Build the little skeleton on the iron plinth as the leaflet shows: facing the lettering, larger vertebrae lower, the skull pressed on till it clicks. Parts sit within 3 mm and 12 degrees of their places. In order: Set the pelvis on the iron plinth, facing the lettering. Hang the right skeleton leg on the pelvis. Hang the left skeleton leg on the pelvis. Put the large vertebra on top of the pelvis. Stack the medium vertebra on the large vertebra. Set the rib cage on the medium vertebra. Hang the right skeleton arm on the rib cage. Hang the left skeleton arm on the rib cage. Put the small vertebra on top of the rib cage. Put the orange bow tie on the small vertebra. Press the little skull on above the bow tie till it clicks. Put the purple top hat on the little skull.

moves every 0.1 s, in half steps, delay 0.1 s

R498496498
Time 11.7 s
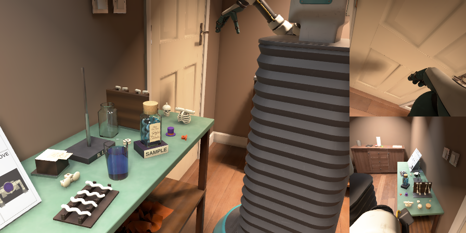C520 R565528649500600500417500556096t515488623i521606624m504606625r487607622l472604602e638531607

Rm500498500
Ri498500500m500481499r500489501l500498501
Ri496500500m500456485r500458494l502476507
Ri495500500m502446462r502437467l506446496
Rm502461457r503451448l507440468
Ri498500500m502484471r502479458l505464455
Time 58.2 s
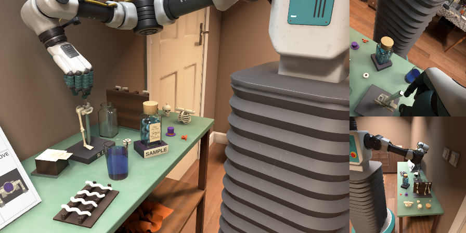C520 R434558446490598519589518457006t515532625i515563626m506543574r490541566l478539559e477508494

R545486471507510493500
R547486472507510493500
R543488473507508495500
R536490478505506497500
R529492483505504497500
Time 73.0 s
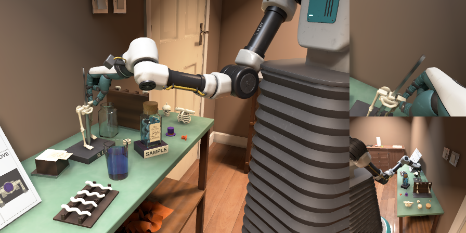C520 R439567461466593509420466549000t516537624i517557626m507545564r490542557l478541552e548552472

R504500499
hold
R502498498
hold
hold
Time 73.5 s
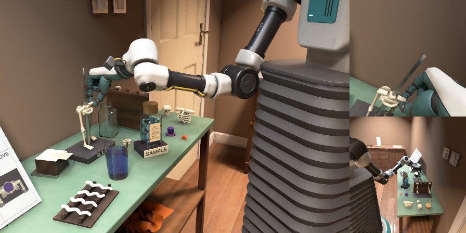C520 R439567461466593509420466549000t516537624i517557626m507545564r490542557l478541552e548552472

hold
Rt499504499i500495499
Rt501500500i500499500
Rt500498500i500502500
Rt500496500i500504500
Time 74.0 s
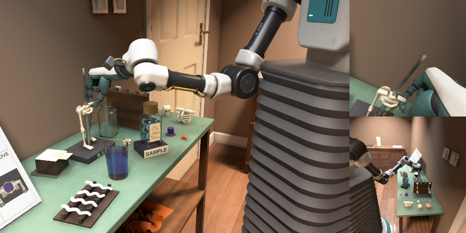C520 R439567461466593509420466549001t516535625i516558626m507545564r490542557l478541552e548552472

Rt500496500i500505500
Rm500500501r500500501l500500501
Ri499502499m500501503r500498503l500499504
Rt499500500i499500499m500499507r500498504
Rr500498504l500500502
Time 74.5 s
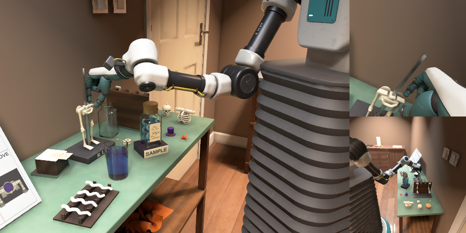C520 R439567461466593509420466549007t516531625i516563626m507545568r490541560l478540555e548552472

Rm500500503r500498503l500500502
R504496499m500500502r500499503
R507496497m500500502
R511492496l501500502
R511484496m500500502r500501501
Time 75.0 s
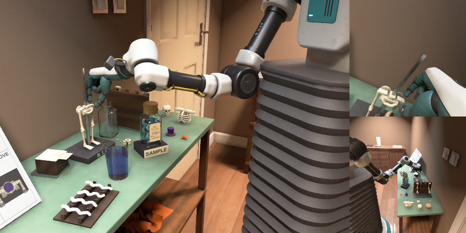C520 R440567460466593509420466549007t515531625i515563625m507544573r490539564l478540558e549553471

R513474496r500501501
R513466496r500501501l500499501
R515464496
R515462496
R513470496
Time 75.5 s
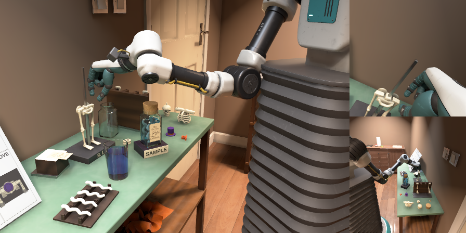C520 R442560460466593509420466549007t515531625i515563625m507544574r490540566l478539559e549552469

R509480497
R504492499
hold
hold
R500494502498494500500t500489500i500511500
R497488508496486497500
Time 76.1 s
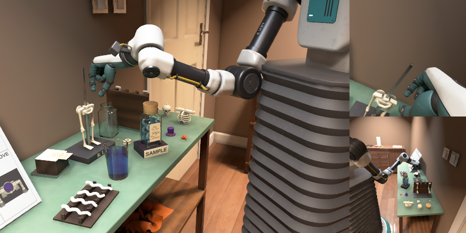C520 R443558460466594508419466548010t515529625i515565626m507544574r490540566l478539559e549552469

R493482515493480493500
R492474523490476488500
R490466533487474484500
R491462539487470480500
R495460544488470476500
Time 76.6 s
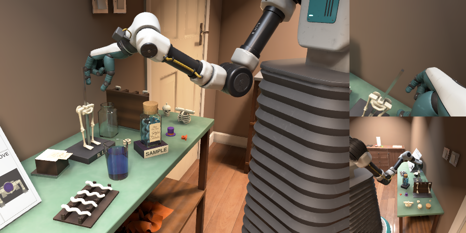C520 R441553466476597494408479533023t515521625i515574625m507544574r490540566l478539559e542551480

R500462547488468474500
R506466550488468474500
R509470552490468476500
R515476555490468476500
R519480558492466476500
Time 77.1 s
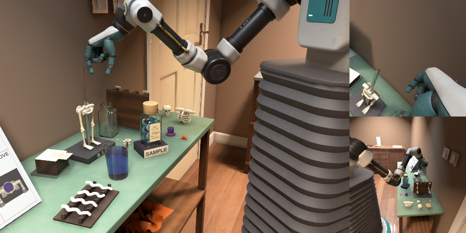C520 R442547476497599483401499511023t515521625i515574625m507544574r490540566l478539559e532546498

R524486561493464479500
R528490564493464481500
R533498568493464483500
R536504573492462485500
R540514576494460489500
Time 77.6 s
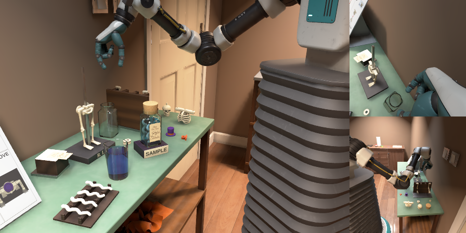C520 R449546494521596481404517478023t515521625i515574625m507544574r490540566l478539559e530532534

R544522578493460493500
R546532579490462496500
R546540577488464498500
R544546574488466500500
R539550569487468504500
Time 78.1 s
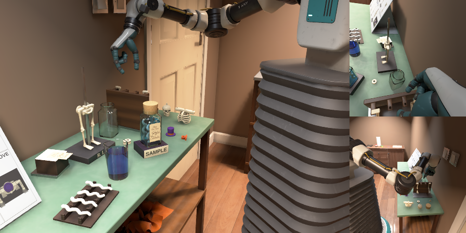C520 R460555513530594483417517447023t515521625i515574625m507544574r490540566l478539559e541508562

R536556565487470506500
R532560560487472506500
R533568558485474506500
R533578556485472506500
R534588548485472504500
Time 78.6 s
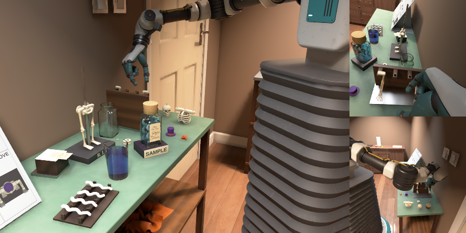C520 R468571529530593479431506428023t515521625i515574625m507544574r490540566l478539559e544501567

R534594536487474504500
R531588519489476502500
R530576503494480501500
R524556490496486499500
R521540485500492498500
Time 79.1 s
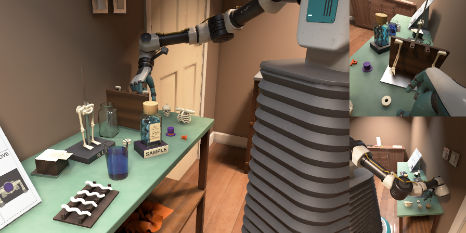C520 R474590534533592477444499417023t515521625i515574625m507544574r490540566l478539559e545519560

R512520490
R507506493
hold
R502496498500498500500
hold
hold
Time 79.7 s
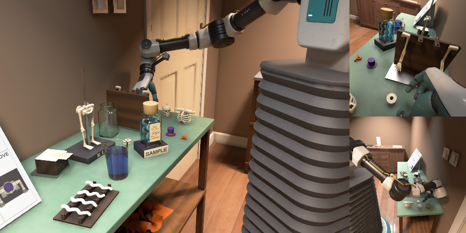C520 R476595532534591478447499415023t515521625i515574625m507544574r490540566l478539559e545524556

hold
R512508488
R522520477
R529532470
R527532472
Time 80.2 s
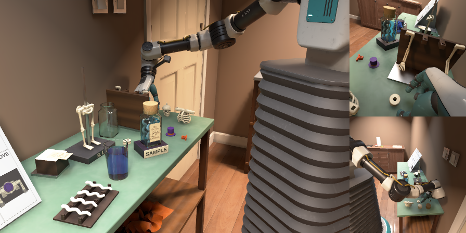C520 R479597530535591478447500415023t515521625i515574625m507544574r490540566l478539559e546525557

R522528479
R514522486
R509512493
hold
R502498500
